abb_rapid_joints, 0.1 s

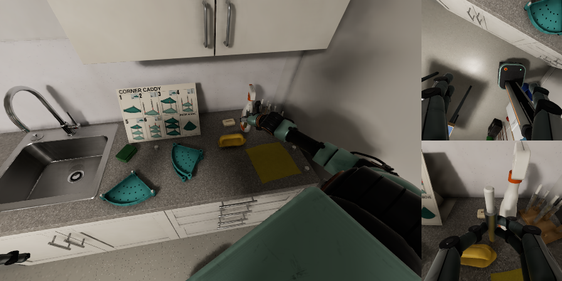R joints -8 56 99 20 -39 133, 578 -550 185, 79 -27 -55, -31 -95 2, 9, tips 0 -14 145, 12 13 147, -12 12 146. L joints -15 129 129 -68 54 -53, 380 351 305, 0 0 -100, 0 -100 0, 126, tips 0 75 145, 12 -74 147, -12 -74 147. Torso joints 889. Base. Head -32 48. Camera 120 -42 739, 57 -35 -74, -53 -85 0
T_ROB_R: MoveAbsJ [-7.7,56.0,99.0,19.8,-39.3,132.8], vmax, fine, tool0;
T_ROB_R: g_MoveTo 9.4;
T_ROB_R: Set_thumb [0.0,-14.0,144.8];
T_ROB_R: Set_index [11.5,13.2,146.6];
T_ROB_R: Set_middle [-11.5,11.7,146.1];
T_ROB_L: MoveAbsJ [-15.0,128.9,128.9,-67.6,54.4,-53.1], vmax, fine, tool0;
T_ROB_L: g_MoveTo 126.1;
T_ROB_L: Set_thumb [0.0,75.2,145.4];
T_ROB_L: Set_index [11.5,-74.1,146.5];
T_ROB_L: Set_middle [-11.5,-74.1,146.5];
Set_torso [888.7];
Set_base [0.0,0.0,0.0];
Set_head [-32.0,48.0];

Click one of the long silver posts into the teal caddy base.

T_ROB_R: MoveAbsJ [-6.6,53.4,103.0,25.0,-39.9,122.9], vmax, fine, tool0;
T_ROB_R: g_MoveTo 0.0;
T_ROB_R: Set_thumb [0.0,13.0,129.4];
T_ROB_R: Set_index [11.5,-8.8,135.6];
T_ROB_R: Set_middle [-11.5,-8.0,136.5];
Set_base [-0.2,0.2,0.0];
Set_head [-31.9,48.0];
